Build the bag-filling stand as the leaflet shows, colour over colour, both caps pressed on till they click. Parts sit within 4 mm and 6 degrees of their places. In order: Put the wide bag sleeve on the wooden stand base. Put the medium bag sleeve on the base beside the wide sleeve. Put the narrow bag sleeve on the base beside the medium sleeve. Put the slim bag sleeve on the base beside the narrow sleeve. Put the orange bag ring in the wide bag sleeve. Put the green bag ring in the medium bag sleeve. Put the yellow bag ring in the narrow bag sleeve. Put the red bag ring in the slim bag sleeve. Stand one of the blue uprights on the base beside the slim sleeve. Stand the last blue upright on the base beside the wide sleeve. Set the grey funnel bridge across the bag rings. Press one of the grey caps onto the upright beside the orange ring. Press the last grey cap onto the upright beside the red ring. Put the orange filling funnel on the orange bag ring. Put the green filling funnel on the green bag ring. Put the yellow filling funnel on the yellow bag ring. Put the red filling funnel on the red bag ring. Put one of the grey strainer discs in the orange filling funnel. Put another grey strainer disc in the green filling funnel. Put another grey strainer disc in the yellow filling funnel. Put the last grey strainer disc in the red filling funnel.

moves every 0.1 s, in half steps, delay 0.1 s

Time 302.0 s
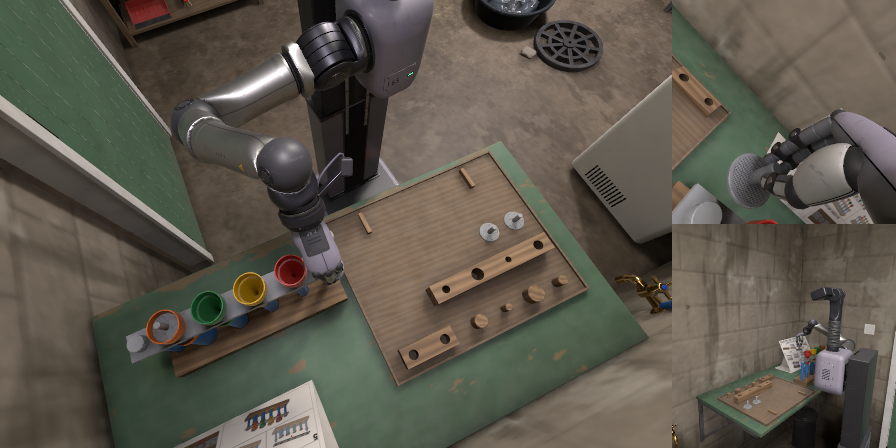C569 R492640285501600500533499406003t512530604i520546606m504546605r492536547e433631350

R383494468501550504500e488514519
R383494468500550502500i498491496m501496498
R384494468500550502500
R385494470500550502500
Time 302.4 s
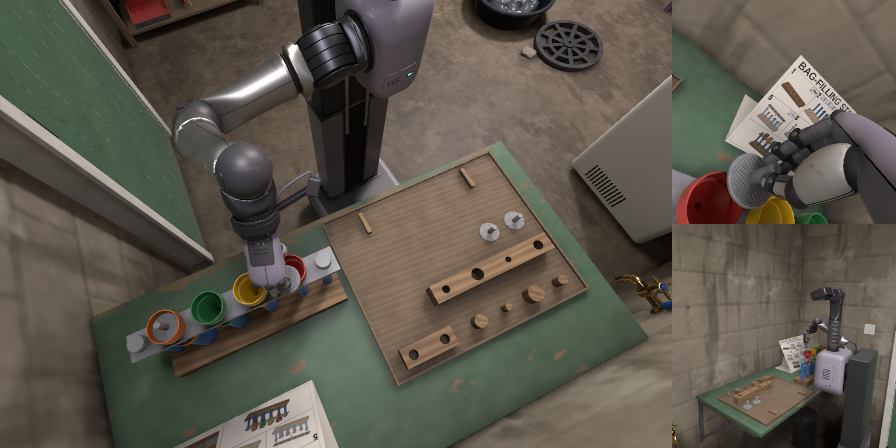C569 R472638279500600500505500400003t512530604i520546606m505546605r492536547e432634353

R387494469500548502500
R387494469500548502500
R394498472498546502500
R409504475498540502500
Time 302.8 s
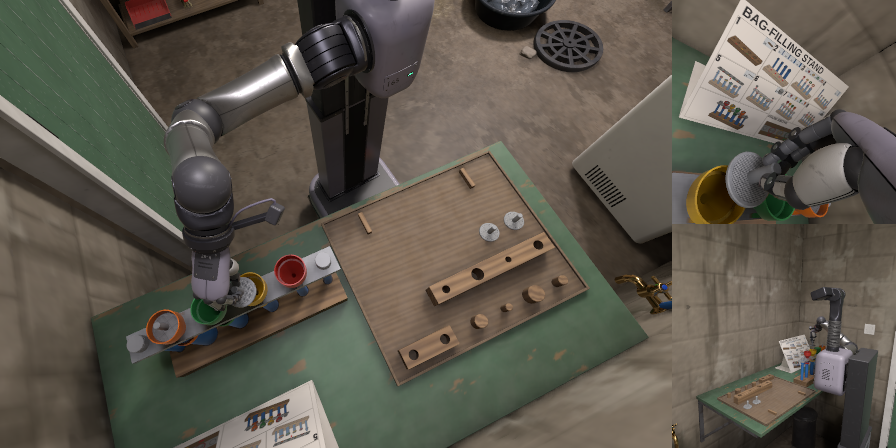C569 R453638274500600500478500402004t512530604i520546606m506546605r492536547e431635354

R430516480498532502500
R454528487500520502500
R474530493500512502500t502509497i498492497m499497499
Rt502508498i498493497m499498499
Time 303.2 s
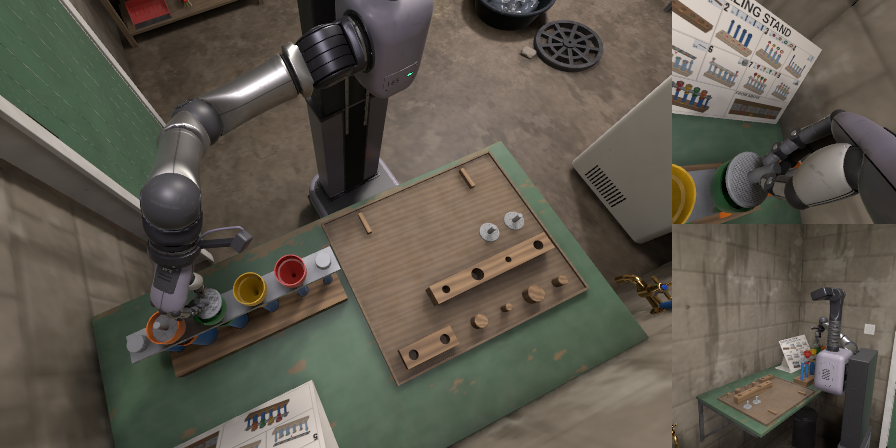C569 R440640270500600500459500409004t512530604i520546606m506546605r492536547e431635354

R496510501
hold
hold
hold
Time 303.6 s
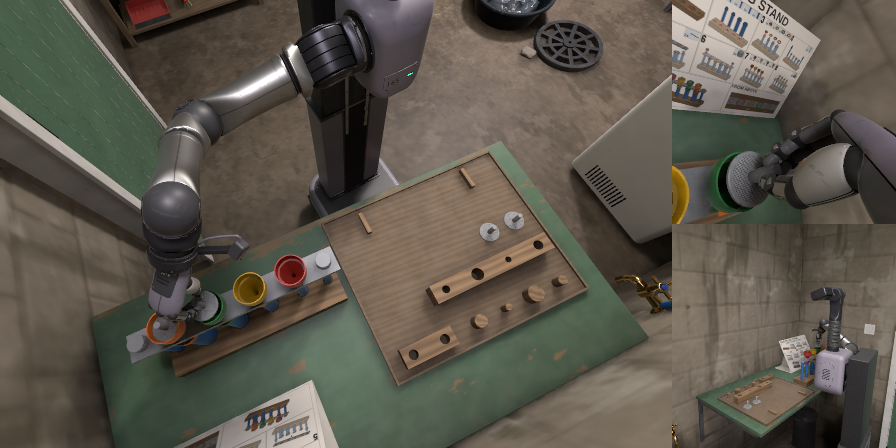C569 R438643270499600500457500410004t512529605i520546605m505546605r492536547e431636354

hold
Rt503509497
R504498499t503510497
Ri498492497m500497499
hold
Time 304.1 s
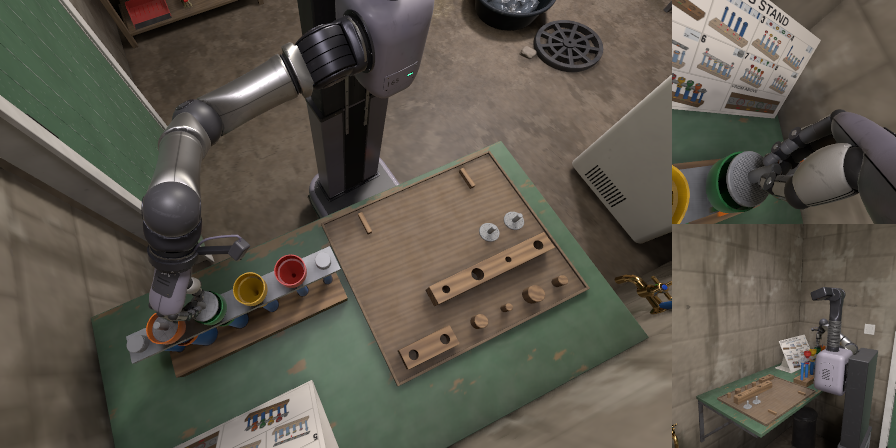C569 R439643270499600500457500410004t512529604i520546605m505546605r492536547e431636354

Rt502510497
R502496502
hold
hold
R502500502500500498500t502511497i498491497
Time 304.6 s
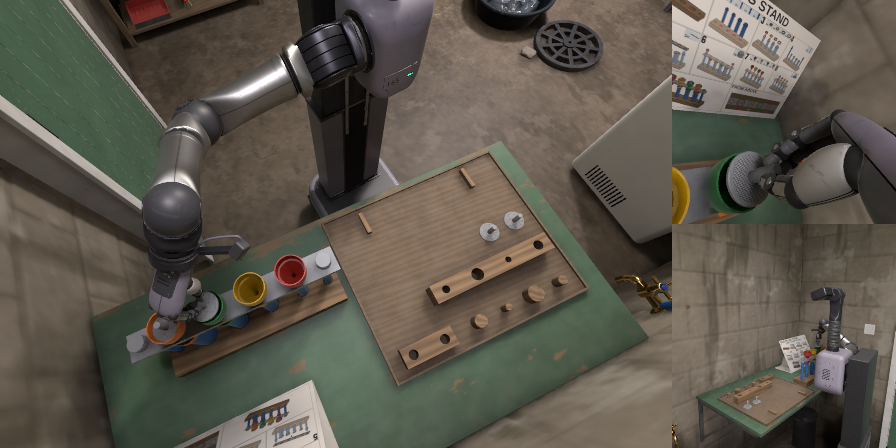C569 R439642270499600500457500410004t512529604i520546606m505546605r492536547e431636354

R500506500501500496500
R496510501503500493500t502511496
R496512501503500493500m500496498
R496512501503500493500
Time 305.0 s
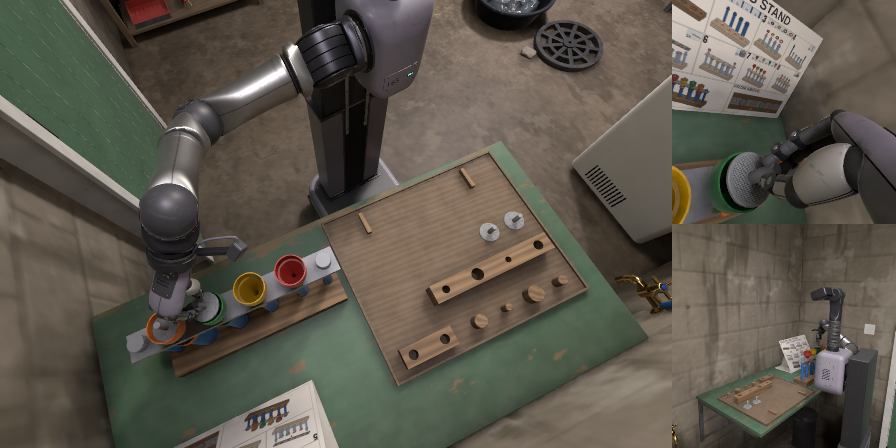C569 R438644270502600501457502410004t512530604i520546606m505546605r492536547e431636354

R500512500
R500514502
R502514502
R502514502
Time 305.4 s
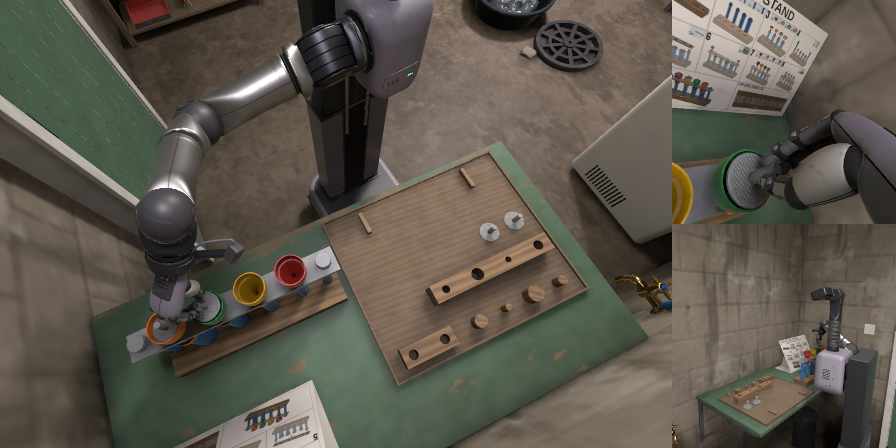C569 R438646270504600502457504410004t512529604i520546606m505546605r492536547e431637355

R502514502
R502512500
R502512500
R502512502
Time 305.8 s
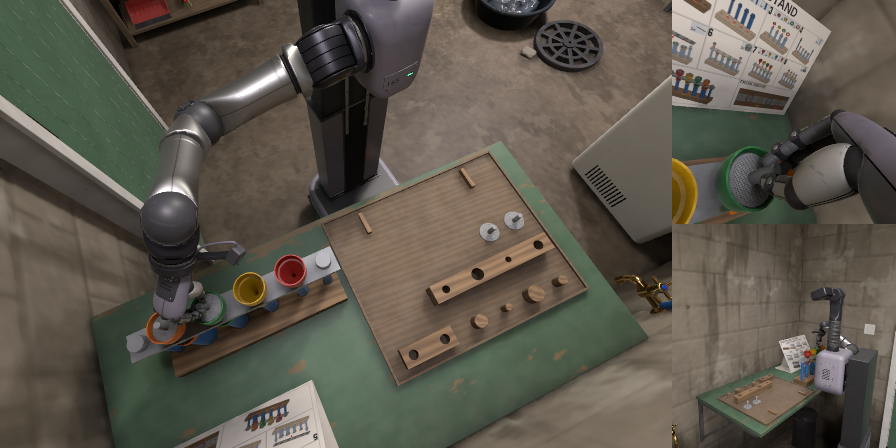C569 R438648270504600502457503410004t512529604i520546606m505546605r492536547e431638356

R502514502
R502512502
hold
hold
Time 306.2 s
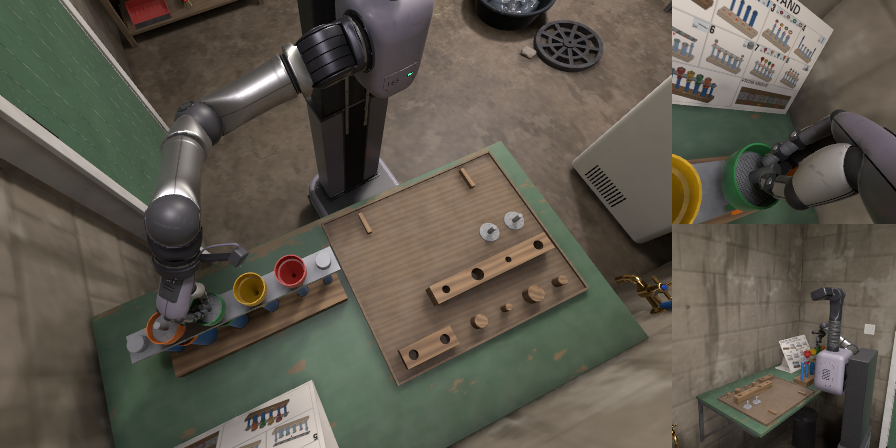C569 R438650270504600502457503410004t512529604i520545606m505545605r492536547e430639356

hold
R500500500t501509497i499493497m500498499
R500498500t500503499i500498499m500499500
Rt500499500i500501500m500501500
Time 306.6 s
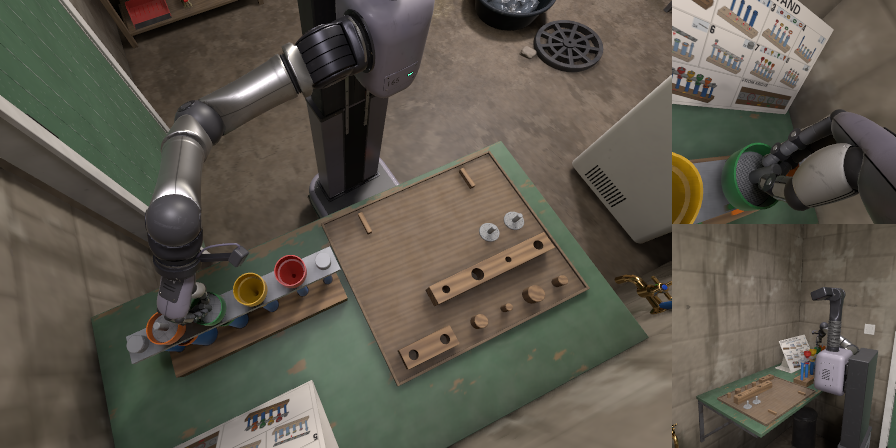C569 R438650270504600502457503410004t512529604i520545606m505545605r492536547e430639356

Rt500498500i500503500m500503500
Rt500497500i500504500m500504500
Rt500496500i500504500m500505500
Rt501491500i499512500m500511500r500499504
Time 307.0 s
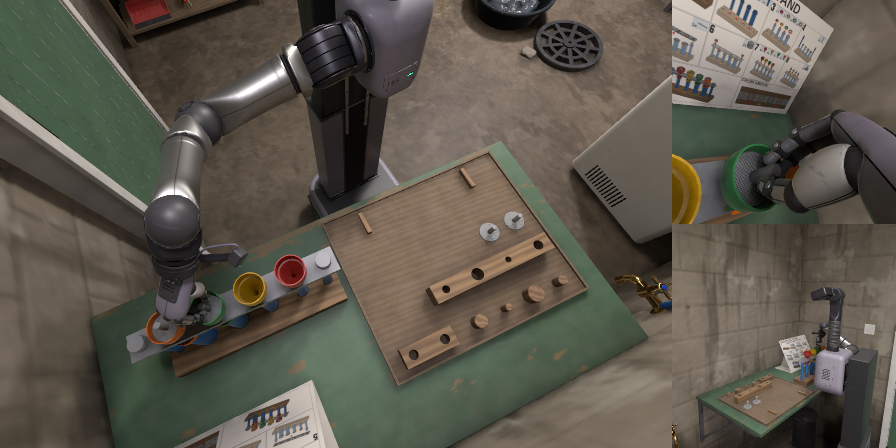C569 R438650270504600502457504410010t512526604i520548606m505548605r492536547e430639356

Rt501494500i499510500r500498505
Rt501497500r500498507
R504490501
R507468503r500500503
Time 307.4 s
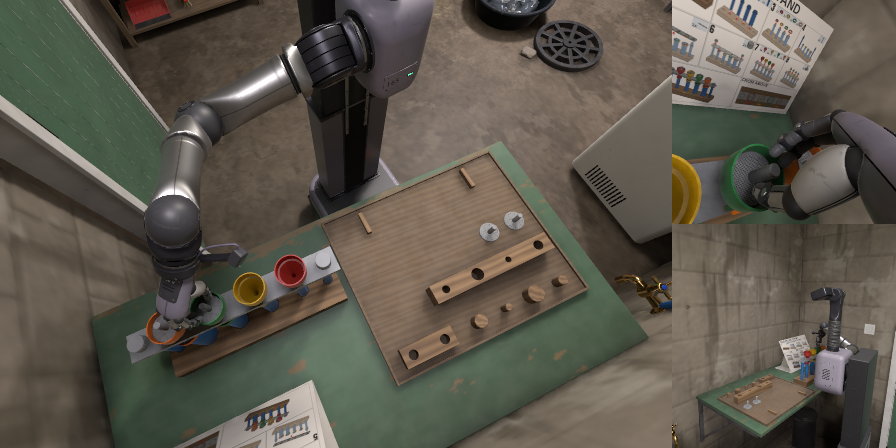C569 R438650270504600502457504410026t513520604i520559606m505558605r492534553e430639356

R516450507498496500500r500500502
R538444514498490500500
R567454524498482502500
R598476536500474502500
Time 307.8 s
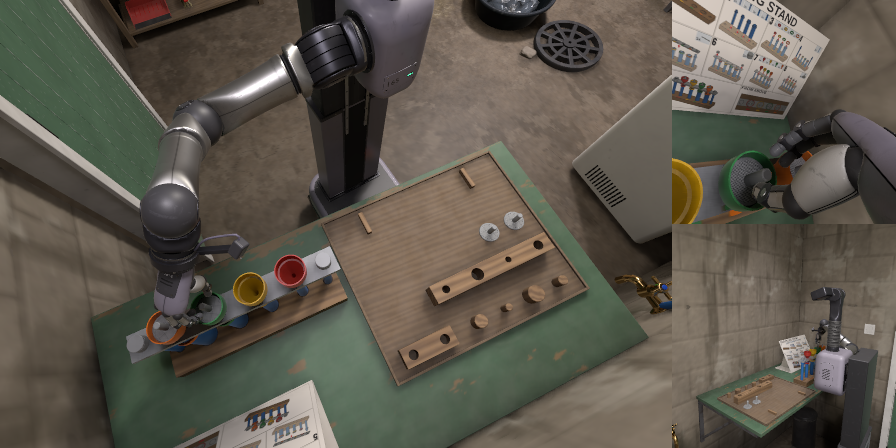C569 R441644271504600501460503408026t513520604i520559606m505559605r492534555e431637355

R622494543500468502500
R635508548500466500500
R640516549500464500500
R640518551500462500500
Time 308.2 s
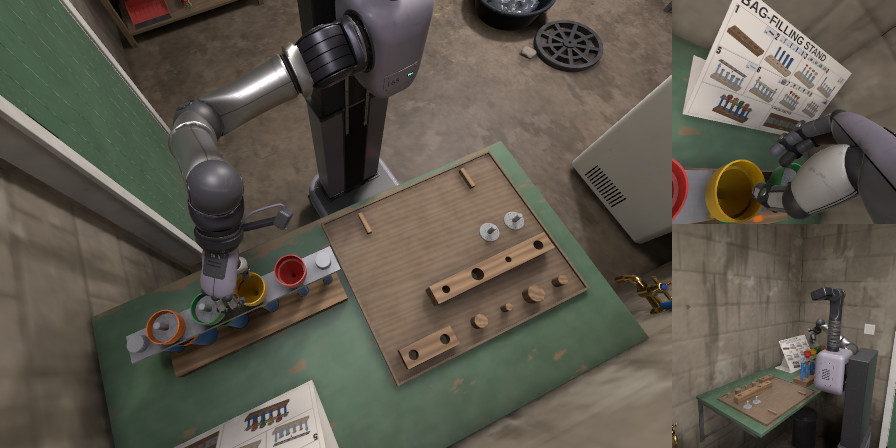C569 R460642277502600501476502403026t513520604i519559606m505559605r492534555e431637355

R640520551500462500500
R640522551500462498500
R640526551500464498500
R638536550500464498500
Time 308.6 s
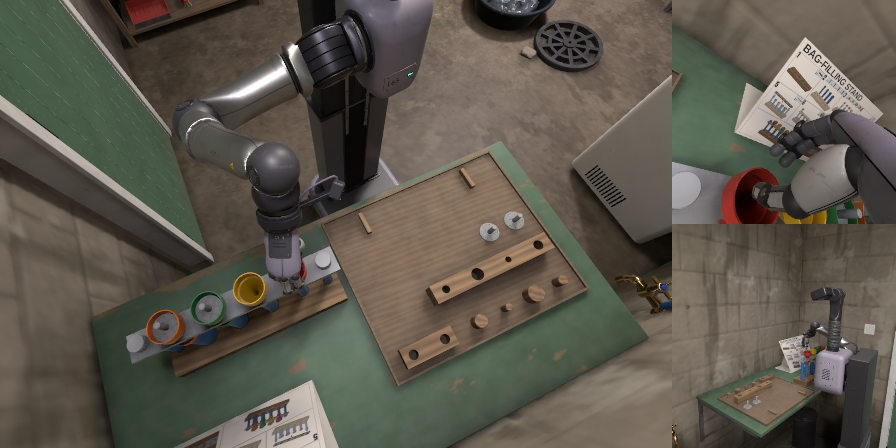C569 R483646285502600501497501400026t513520604i519559606m505559605r492534555e431635354

R635546548500464500500
R633552547500464500500
R631556547500464500500
R631558547500466500500
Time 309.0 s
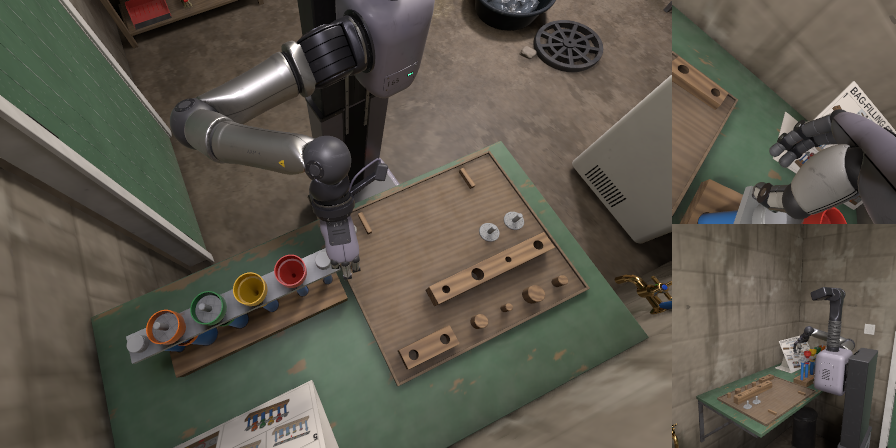C569 R505653293501600501517501402026t513520604i519559606m505559605r492534555e434630349

R631558547500466498500
R631558547500466498500
R631558545500464498500
R631560545500464500500
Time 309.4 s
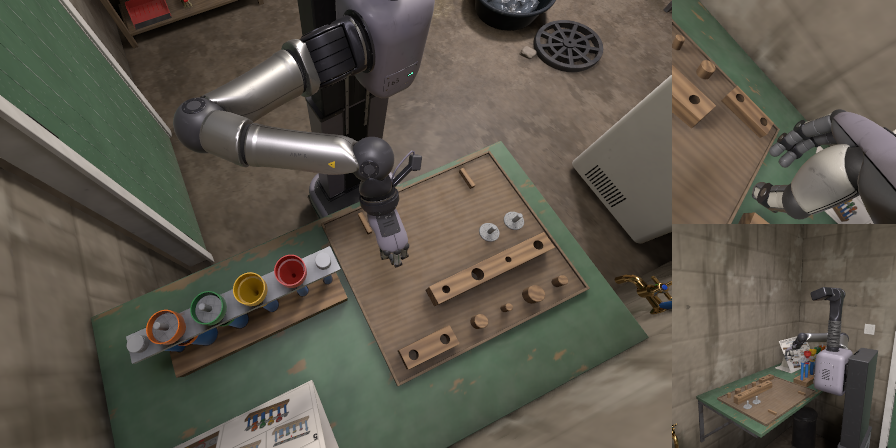C569 R528663301501600501538501408026t513520604i519559606m505559605r492534555e445617339

R631558547500464500500
R631558547500466500500
R631558547500466498500
R633558547500466498500
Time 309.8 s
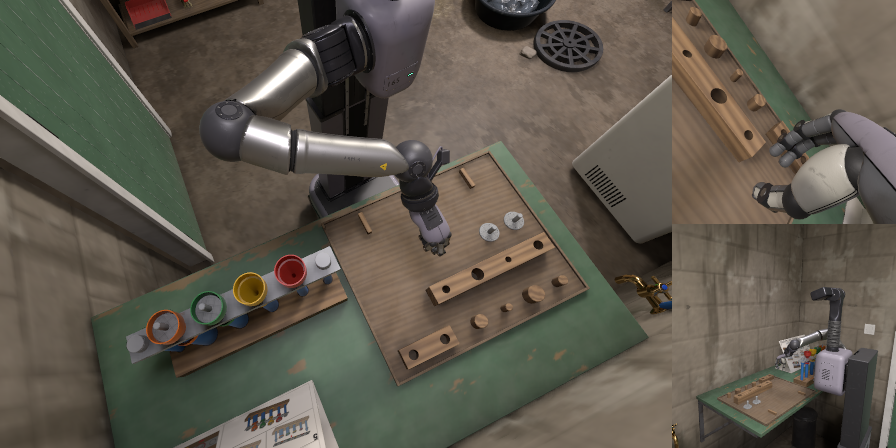C569 R546672308500600501554501416026t513520604i519559606m505559605r492534555e458610331

R633558547500464498500
R633558547498464498500
R631558547498464498500e631522471
R631556547498466498500e629532480
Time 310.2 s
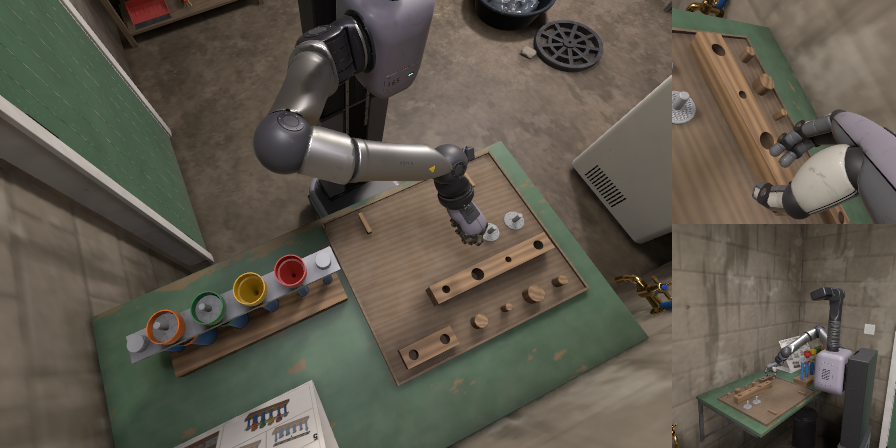C569 R568682315499600500569501428026t513520604i519559606m505559605r492534555e479608324

R626554544500468498500
R611550539500472498500
R589548532500476498500
R562544523500482498500
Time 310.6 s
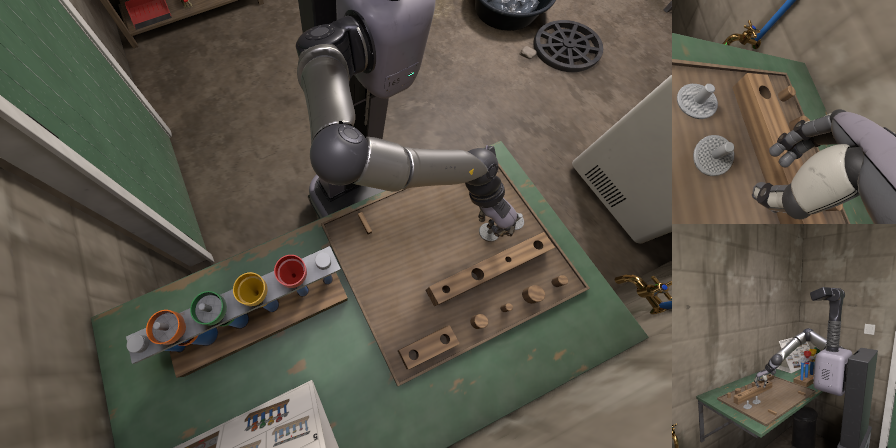C569 R588692322499600500581501442026t513520604i519559606m505559605r492534555e503614321

R540540516
R522526507
R509514504
hold
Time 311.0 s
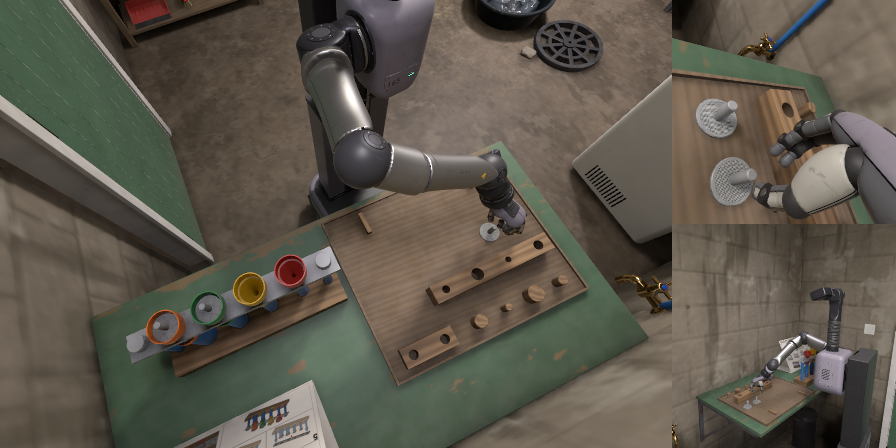C569 R594697324500600500584500446026t513520604i519559606m505559605r492534555e508618322

hold
hold
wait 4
R498516502498500500500
R498534502
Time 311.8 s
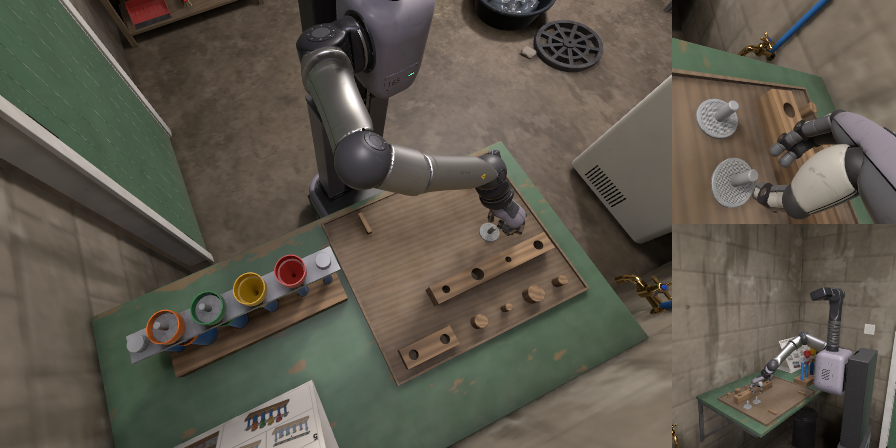C569 R594697324500600500584500446026t513520604i519559606m505559605r492534555e508618322

R498546502
R500544502
R500530502
hold
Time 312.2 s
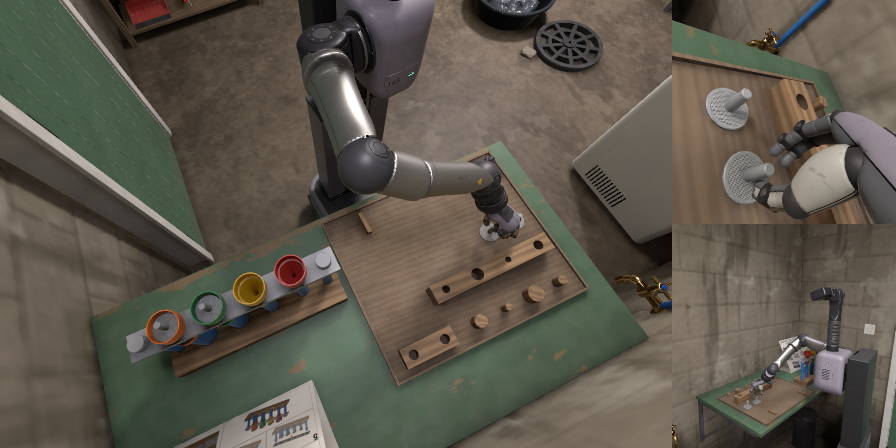C569 R593704324500600499584500446026t513520604i519559606m505559605r492534555e510622321

R500504502
hold
hold
Rt500504500i500495500m500497500
Rt500505500i500494500m500496500
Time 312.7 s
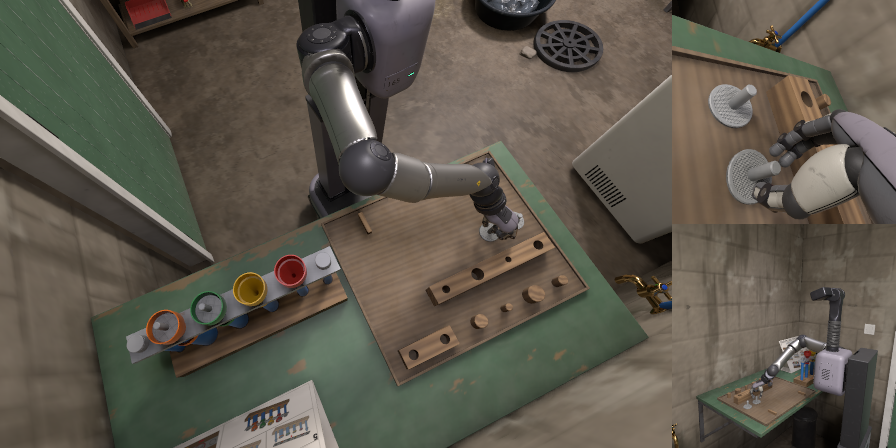C569 R593705324500600499584500446026t513520604i519559606m505559605r492534555e510623321

Rt500505500i500494500
Rt500504500i500494499m500496500
Rt500504500i500494500m500496500
Rt500504500i500495500m500496500
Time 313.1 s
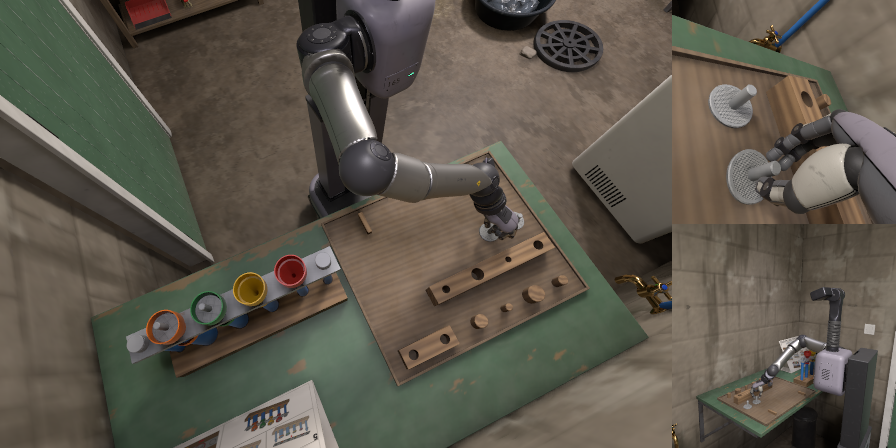C569 R593705324500600499584500446014t513526604i520551605m505554605r492534555e510623321

Rt500504500i500495500m500496500
Rt500504500i500494500m500496500
Rt500499500i500499500m500496501
R500500502m500496500
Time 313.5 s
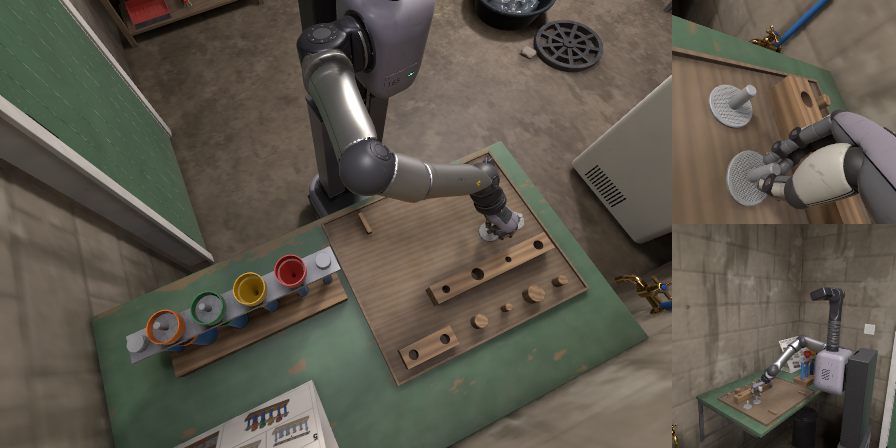C569 R593705324500600499584500446008t513528605i520547606m505549605r492534555e510623321

Rm500495500
Ri500500499m500494499
Rt500507499i500495499m500499499
Rt501511497i499493498m500498498r500500498
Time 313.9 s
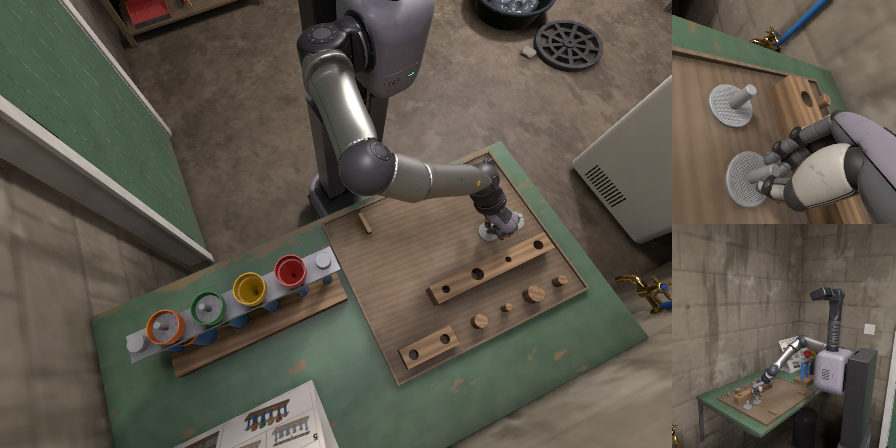C569 R593705324500600499584500446007t513526605i520547606m505544605r492534555e510623321

R500496502t500509498i499495499
R496478501t501508497i498494498r500500497
R487458497500502500500
R464438485500510500500r500500498
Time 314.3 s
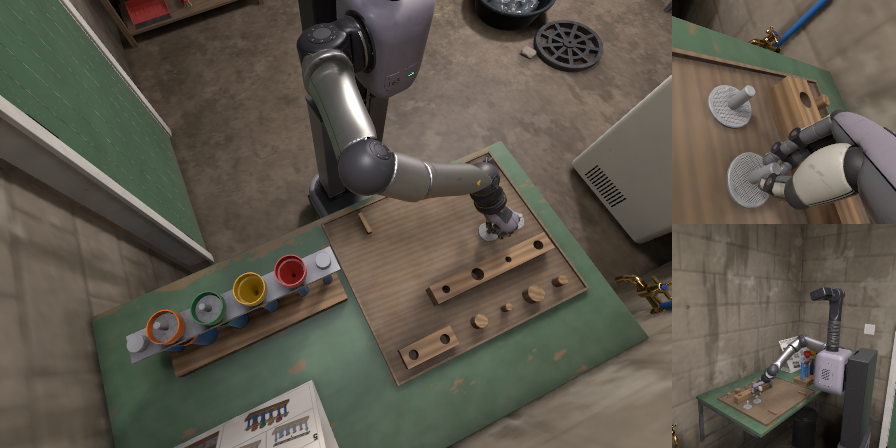C569 R593704324500600499584500446004t512529604i520546606m505545605r492534553e510622321

R437428475500518500500r500500498e429458495
R412424464500524500500
R395424459500528500500t502508498r500500498
R386426457500530500500t502509497i499493497m500497498r500500498
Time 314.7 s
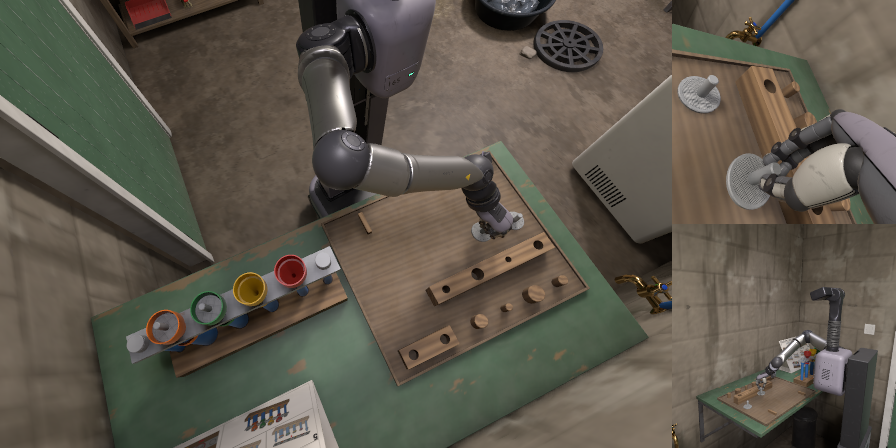C569 R583692319500600499578500438004t512529604i520546606m505545605r492534551e500616320

R384428458500532502500t502510497r500501498
R385428460500532502500t503511497i498492497r500501498
R383430460500532502500e376486533
R383428462500532502500r500501499
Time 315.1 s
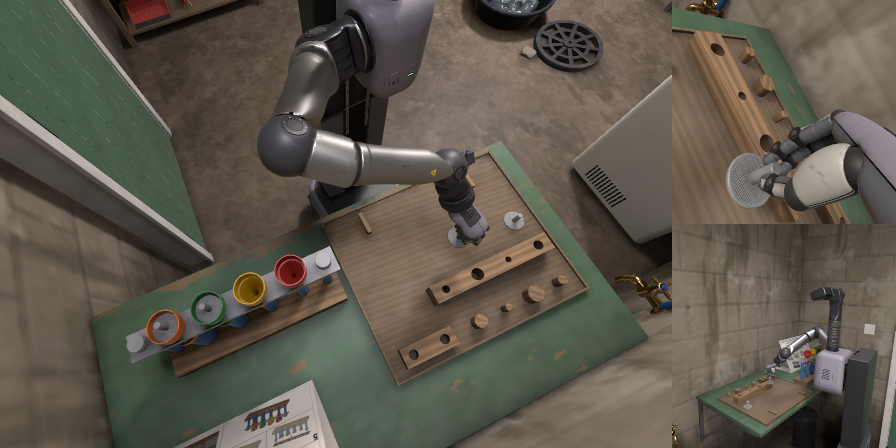C569 R564681312500600499566499425004t512529604i520546606m505544604r492535548e480609323

R381430462500532502500
R383430462500532502500
R384430464500532502500
R384428464500532502500
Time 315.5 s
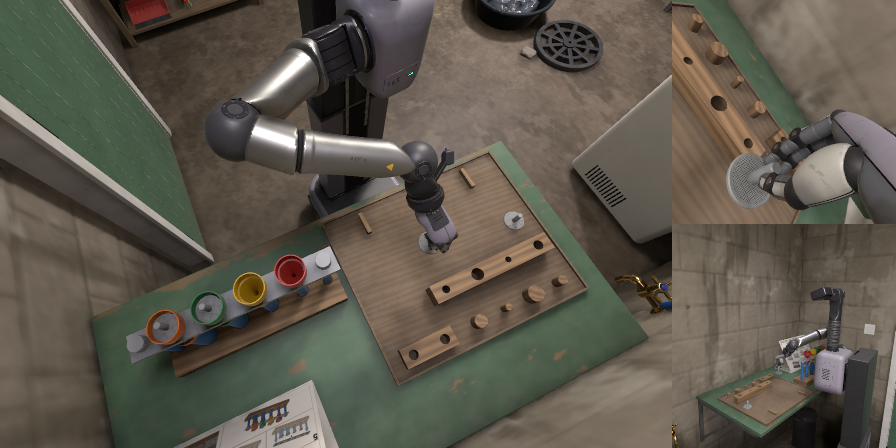C569 R544669305500600499552499414004t513529604i520547606m505545604r492535548e460609330

R382428464500532502500
R382428464500532502500
R382430464500532502500
R382430464500532502500
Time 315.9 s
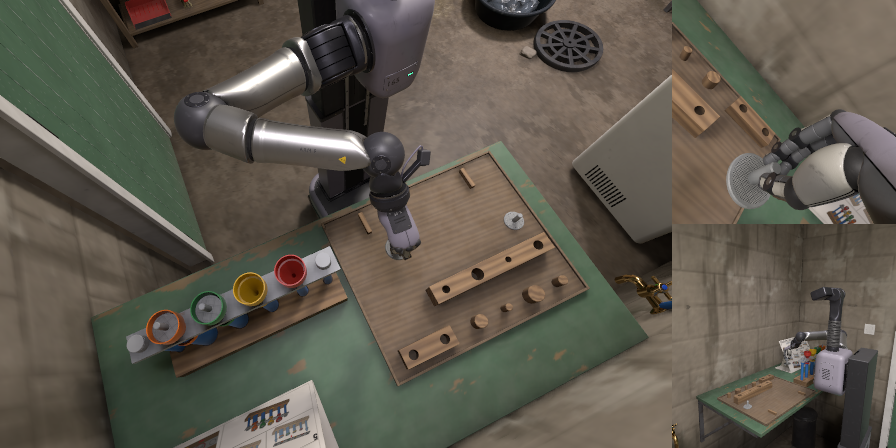C569 R525657299500600499535499406004t513529604i520547606m505545604r492535548e444615340

R382428464500532502500
R380428465500534502500
R378432465500534502500
R375442464500534502500
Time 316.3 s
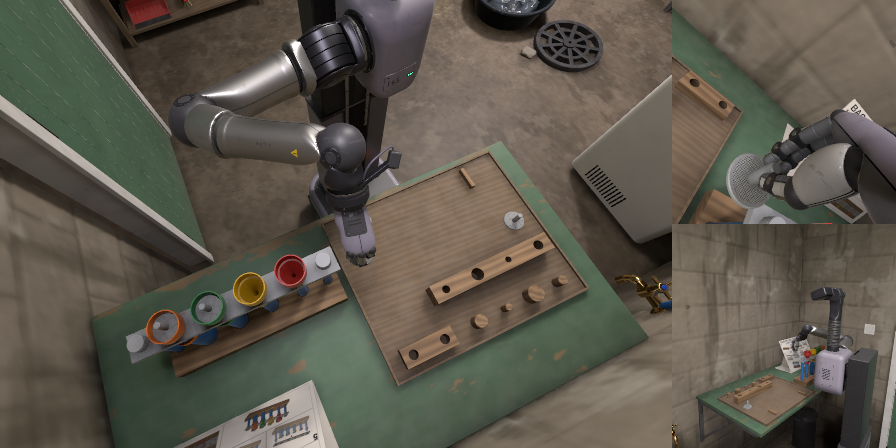C569 R505646293500600500518500402004t513529604i520547606m505545604r492535548e436624347

R371456463500536502500
R366470460500536502500
R364482458500538502500t502510497i498491496m500498499r500501499e486536521
R364488458500538502500e488528521
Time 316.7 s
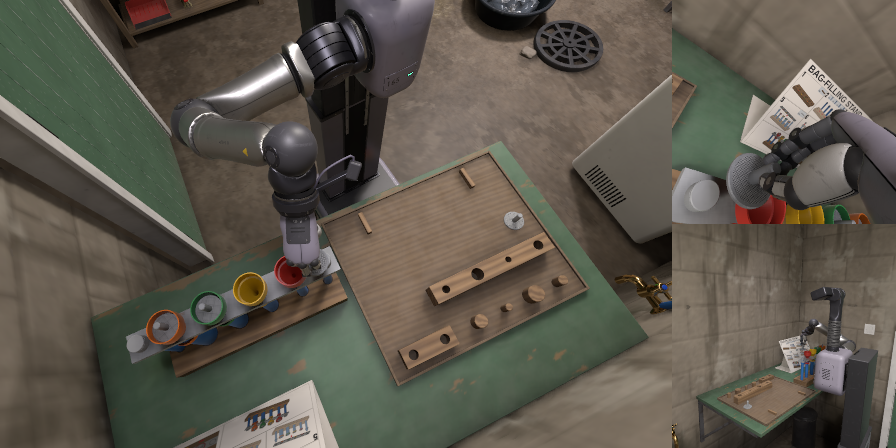C569 R484639287500600500498500400004t513529604i520547606m505545604r492535548e433631351

R368492459500536502500
R384500464500532502500
R405508469498526502500
R436522479498518502500
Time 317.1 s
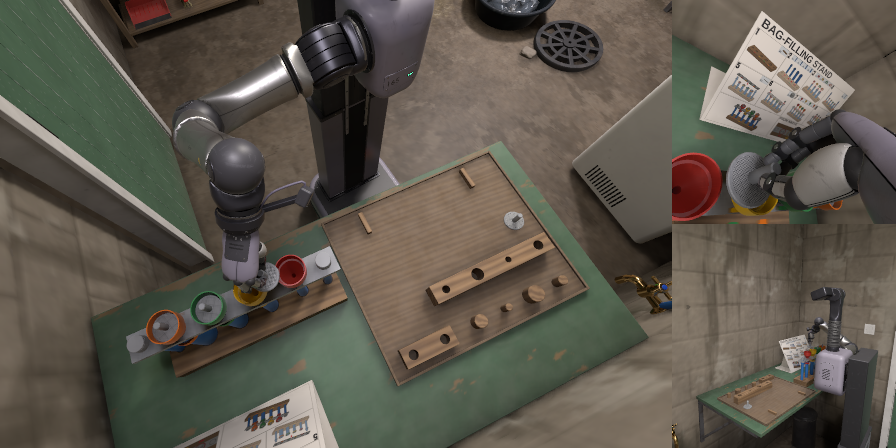C569 R464638280500600500479500402004t513529604i520546605m505545604r492536547e431636354

R461530488498512502500t502509497i499492497m500499500
R480526494t502507498
hold
Ri498493498
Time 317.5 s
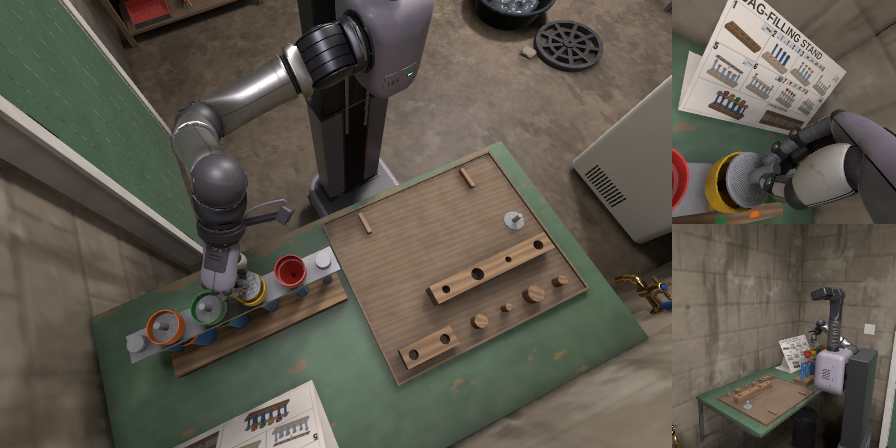C569 R456642278499600500473500404004t513529604i521546605m505545605r492536547e431639356

hold
hold
hold
hold
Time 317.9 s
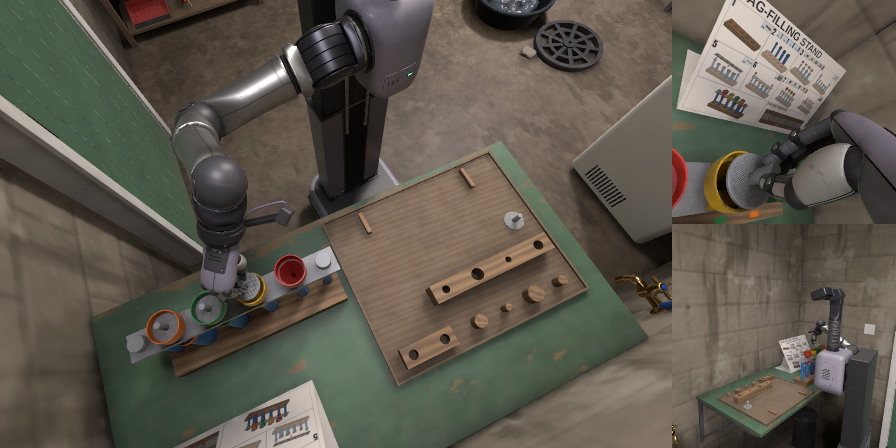C569 R456643278499600500472500404004t513529604i520546606m505545605r492536547e431639356

R504498501
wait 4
R502502500500500498500
R500506500500500492500
R500510498500500490500
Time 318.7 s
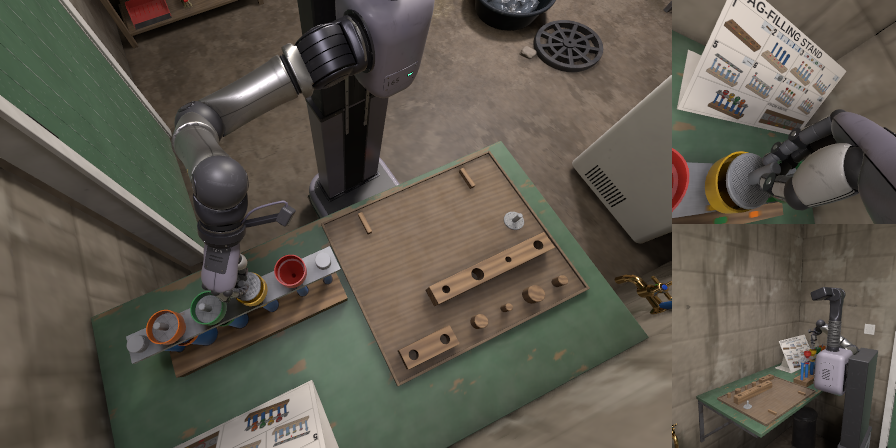C569 R457643278500600500473500404004t513529604i520546606m505545605r492536547e431639356

R500510498500500490500
R500512500
R500512502
R502514502
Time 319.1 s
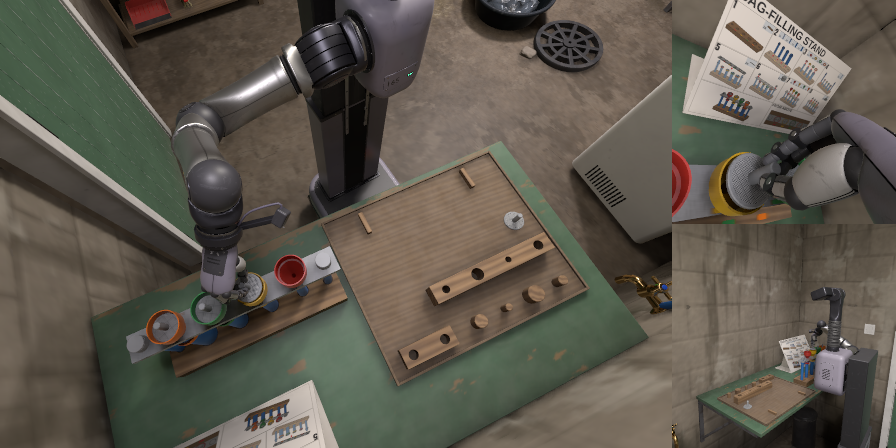C569 R456645278505600500472501404004t513529604i520546606m505545605r492536547e430641357

R502514502
R502514502
R502512502
R502512502
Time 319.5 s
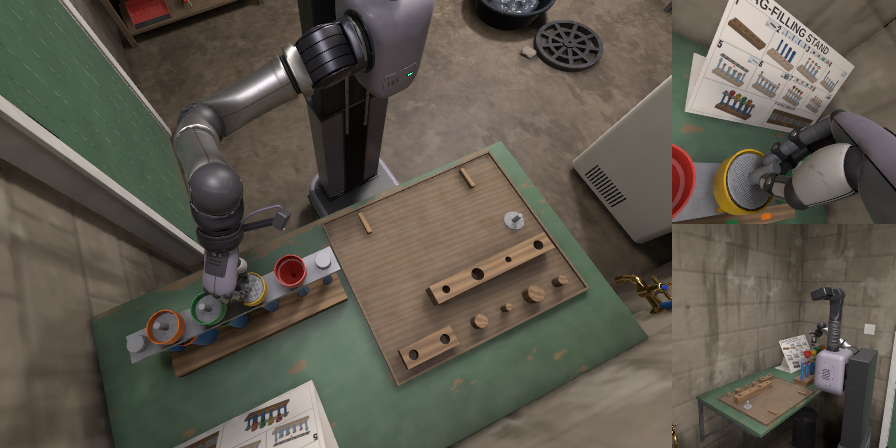C569 R456647278505600500473501404004t513529604i520546606m505545605r492536547e430642358

R502512500
R502512500
R502512500
R502510502
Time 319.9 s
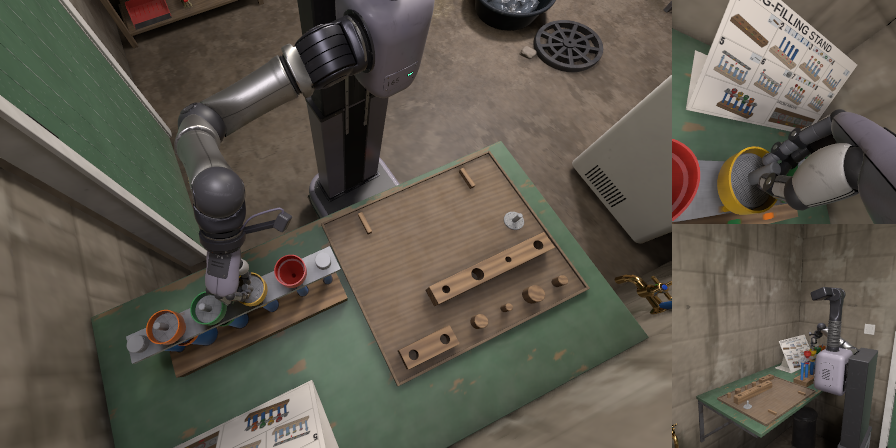C569 R456650278505600500473501404004t513529604i520546606m505545605r492536547e430643358

hold
hold
hold
Rt503509498i498492497
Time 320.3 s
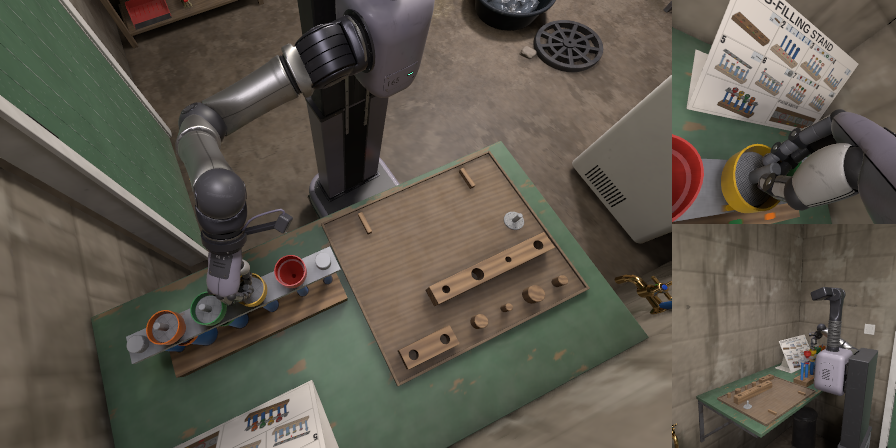C569 R456651278505600500473501404004t513529604i520546606m505545605r492536547e430643359

Rt503510497
Rt503508498i499494498
Rt501503499i500498499
R502498500t500499500i500501500m500501500
Rt500498500i500502500m500503500
Rt500497500i500504500m500504500
Rt500496500i500504500m500505500
Rt500491500i499512500m500511501r500499504
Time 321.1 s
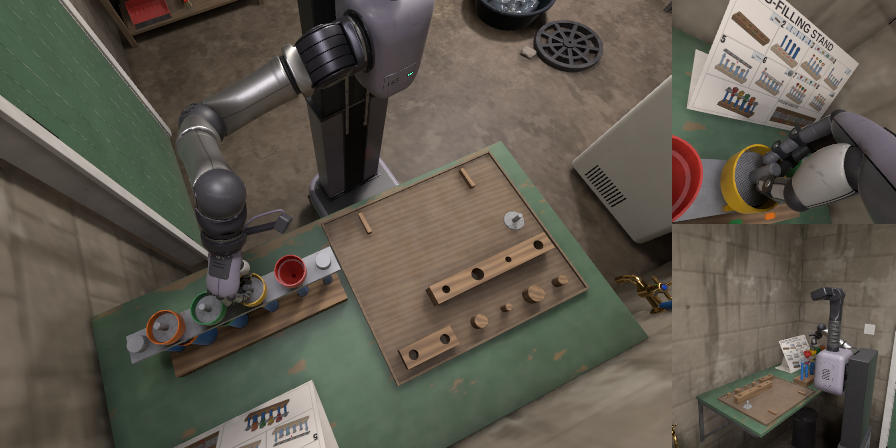C569 R456651278505600500473501404009t513526605i520548606m505547604r492536547e430643359

R502498502t500494500i499509500r500497505
Rt500497500r500498506
Rm500503500r500499505
R502492502r500500504
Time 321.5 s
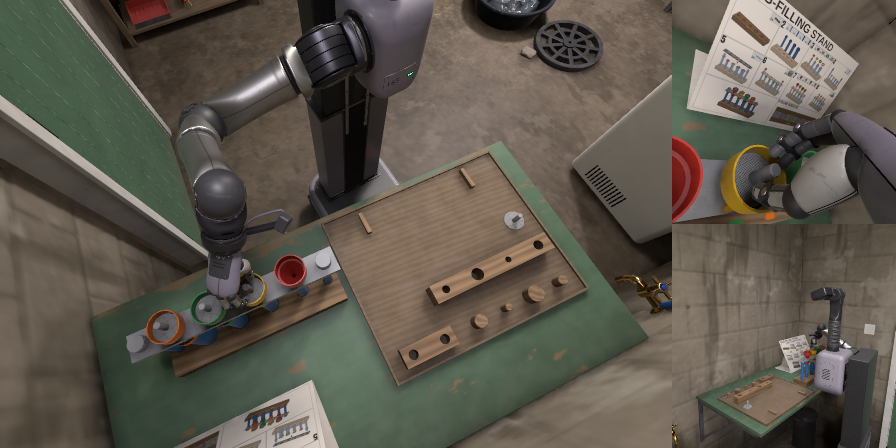C569 R456651278505600500473501404025t512520605i520558606m505557605r492534551e430643359

R505470503
R513450505500498500500
R536446513498492500500
R564456523500484500500
